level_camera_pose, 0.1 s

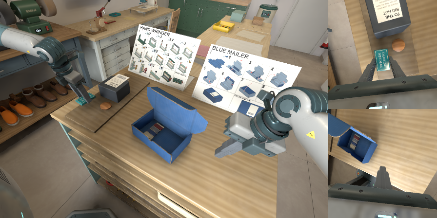R 200 425 259, -24 95 20, 91 29 -29, 0. L -352 509 588, 12 98 17, 84 0 -55, 49. Base. Camera 576, 4 69 72, 100 -6 0
R550606315476595520591529471000 L412627397512598517584500445049 B500500500

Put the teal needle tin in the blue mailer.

L421616394512598518583500444046
